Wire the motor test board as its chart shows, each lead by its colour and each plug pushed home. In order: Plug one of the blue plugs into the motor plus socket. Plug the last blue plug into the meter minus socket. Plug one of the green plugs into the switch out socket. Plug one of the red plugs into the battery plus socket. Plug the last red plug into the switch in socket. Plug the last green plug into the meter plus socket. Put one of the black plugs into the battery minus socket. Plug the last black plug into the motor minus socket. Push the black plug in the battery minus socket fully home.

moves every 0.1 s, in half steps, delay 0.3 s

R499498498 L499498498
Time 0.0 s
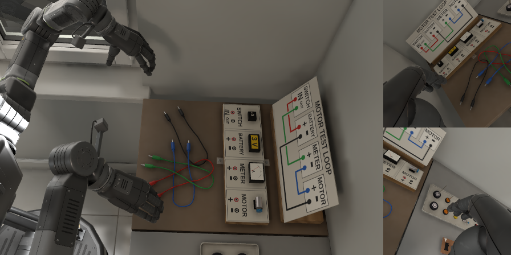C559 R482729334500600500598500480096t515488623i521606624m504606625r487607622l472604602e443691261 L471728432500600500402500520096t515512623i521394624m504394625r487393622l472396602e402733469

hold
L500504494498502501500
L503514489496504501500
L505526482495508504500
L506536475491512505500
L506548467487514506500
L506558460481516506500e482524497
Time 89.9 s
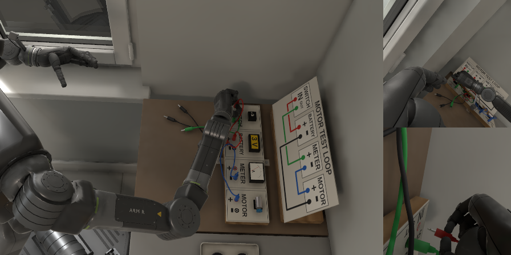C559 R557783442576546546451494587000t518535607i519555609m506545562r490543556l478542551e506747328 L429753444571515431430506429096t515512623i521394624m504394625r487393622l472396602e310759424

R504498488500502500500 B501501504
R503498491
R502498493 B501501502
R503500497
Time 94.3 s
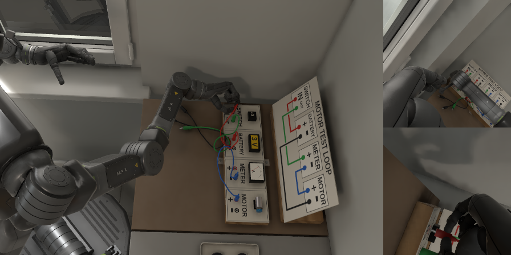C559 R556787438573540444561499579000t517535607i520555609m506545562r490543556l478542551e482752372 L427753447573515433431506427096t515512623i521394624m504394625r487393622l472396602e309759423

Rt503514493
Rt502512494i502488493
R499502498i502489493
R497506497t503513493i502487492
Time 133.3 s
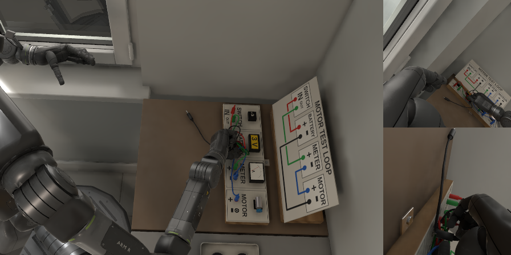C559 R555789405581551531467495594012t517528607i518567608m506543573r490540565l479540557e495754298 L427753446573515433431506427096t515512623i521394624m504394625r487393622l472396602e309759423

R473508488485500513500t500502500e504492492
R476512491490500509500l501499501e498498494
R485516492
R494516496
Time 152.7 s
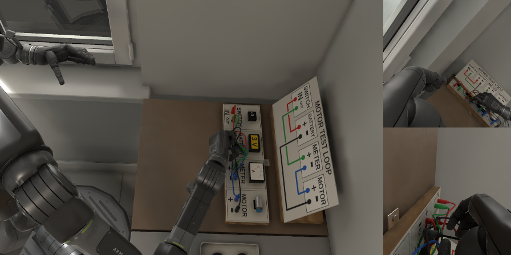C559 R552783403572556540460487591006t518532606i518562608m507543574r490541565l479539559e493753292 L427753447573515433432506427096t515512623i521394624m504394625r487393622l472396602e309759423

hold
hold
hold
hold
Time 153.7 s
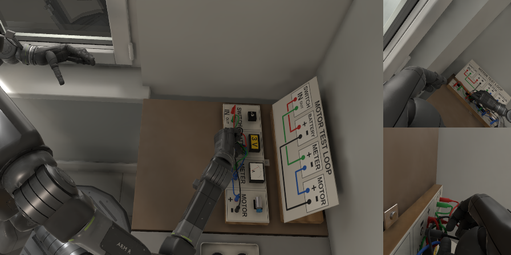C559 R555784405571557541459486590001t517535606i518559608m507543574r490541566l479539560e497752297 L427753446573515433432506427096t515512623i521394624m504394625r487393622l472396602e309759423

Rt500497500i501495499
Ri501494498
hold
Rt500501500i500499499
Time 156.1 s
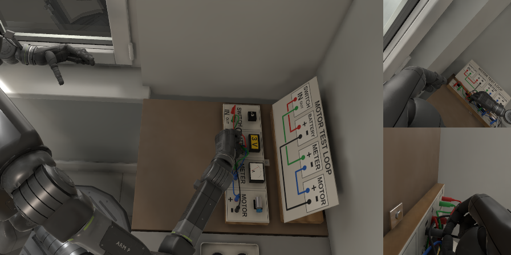C559 R556786406572556542459485590000t517537604i520552607m507544563r490543556l478541551e497753298 L427753446573515433432506427096t515512623i521394624m504394625r487393622l472396602e309759424

hold
R500514500t502506498i501491495m500500501r500500501
R501500502t502500501i500500498m499499505r500498503l500499501
R501492504t502493502i499509499m499500506r500498505l501498505
R501492502t501491504i498513500m500500506r500498508l501498508
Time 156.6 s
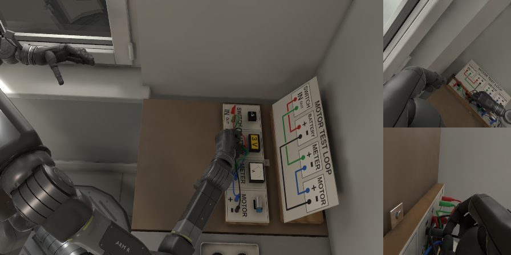C559 R556787406572556542459485590000t516538604i520552608m507544563r490543556l478541551e497753298 L427753446573515433431506427096t515512623i521394624m504394625r487393622l472396602e309759424

R499490503t500490504i497512501m500500507
R496488499t500495501i498506501m500500507r500500504
R483476493t500499499i499501500m500500506
R468464487500504500500r500500501
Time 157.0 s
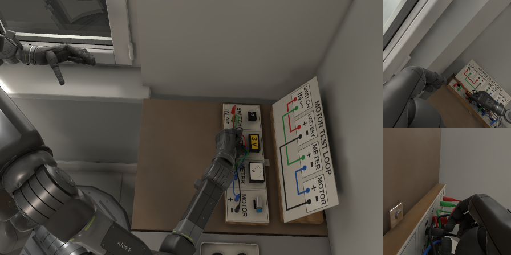C559 R557786406571557541459486590005t518532606i519561607m506544569r490540562l479539556e497752298 L428753446573515433431506427096t515512623i521394624m504394625r487393622l472396602e309759423

R456454487499514503500m500500501e453542492
R454452488495526504500m500500498
R456448487493536504500
R453444486493542504500
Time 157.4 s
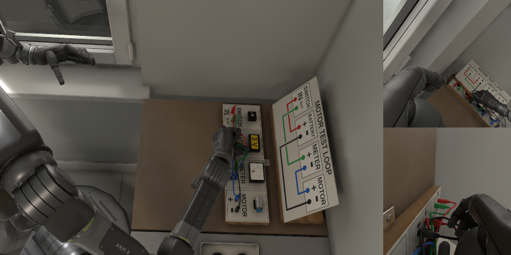C559 R553782405572557541460486590012t517528606i517566608m506543576r490540566l479539559e495753295 L427753446573515433431506427096t515512623i521394624m504394625r487393622l472396602e309759423

R437434489492554507500
R427426490490566509500
R425428495491574511500e447552654
R430442498494576513500
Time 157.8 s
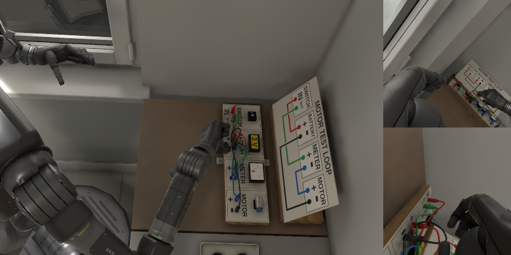C559 R544772401577560523480489597012t517528606i517566608m506543575r490540566l479539559e482765300 L427753446573515433432506427096t515512623i521394624m504394625r487393622l472396602e309759423

R439464501494574515500e486506637
R450482502496568514500e515486603
R469500502497556511500e513484572
R484508501498540507500
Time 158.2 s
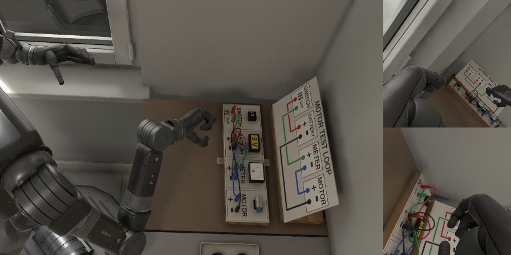C559 R529759397573566483528494596012t517528606i517566608m506543575r490540566l479539559e471776326 L427753446573515433431506427096t515512623i521394624m504394625r487393622l472396602e309759423

R492508502497520505500
hold
hold
hold
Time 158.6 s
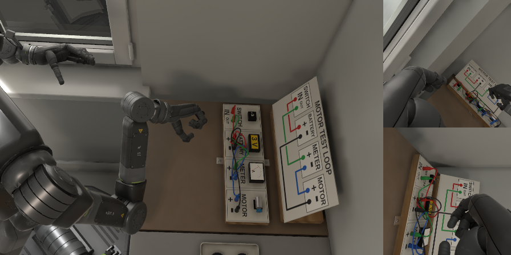C559 R521758396555571456563499577012t517528606i517566608m506543575r490540566l479539559e472774342 L427753447573515433431506427096t515512623i521394624m504394625r487393622l472396602e309759423

hold
hold
R503500497
R505500496
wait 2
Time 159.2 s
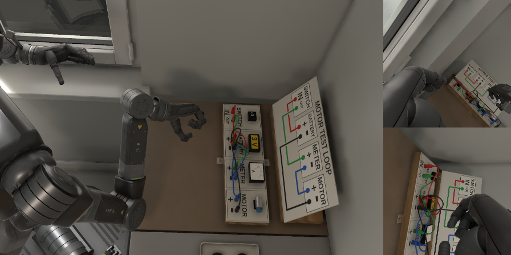C559 R520758396554571454565500576012t517528606i517566608m506543575r490540566l479539559e471774343 L427753447573515433432506427096t515512623i521394624m504394625r487393622l472396602e309759423

hold
hold
hold
hold
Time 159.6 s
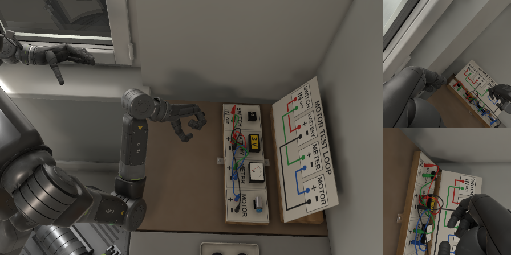C559 R521758396554571454565500576012t517528606i517566608m506543575r490540566l479539559e471774343 L427753447573515433432506427096t515512623i521394624m504394625r487393622l472396602e309759423

hold
hold
hold
hold
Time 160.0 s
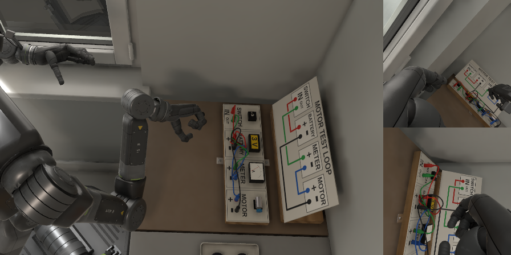C559 R521758396554571454565500576012t517528606i517566608m506543575r490540566l479539559e471774343 L427753447573515433432506427096t515512623i521394624m504394625r487393622l472396602e309759423

hold
hold
hold
hold
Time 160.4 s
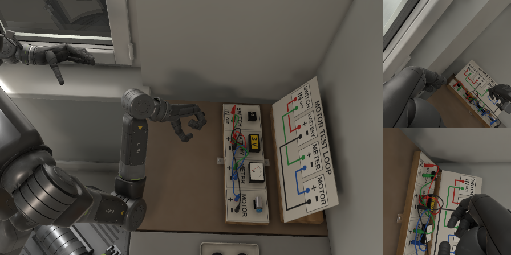C559 R521758396554571454565500576012t517528606i517566608m506543575r490540566l479539559e471774343 L427753447573515433432506427096t515512623i521394624m504394625r487393622l472396602e309759423

done
